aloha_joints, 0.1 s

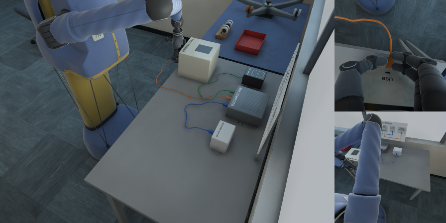R joints 111 -16 -104 109 -67 10 112, 446 326 43, 6 0 -100, -21 98 -2, 7, tips 0 -18 159, 15 10 160, -15 14 161. Torso joints 580. Base. Camera 1153 -809 976, -39 55 -73, 82 57 -1
[1.938, -0.286, -1.812, 1.894, -1.171, 0.179, 1.962, 0.05, 0.000, -0.018, 0.159, 0.015, 0.010, 0.160, -0.015, 0.014, 0.161, 0.580, 0.000, 0.000, 0.000]

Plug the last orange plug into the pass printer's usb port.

[1.939, -0.284, -1.816, 1.883, -1.172, 0.181, 1.954, 0.00, 0.000, -0.005, 0.152, 0.015, 0.001, 0.155, -0.015, 0.002, 0.155, 0.580, 0.000, 0.000, 0.000]
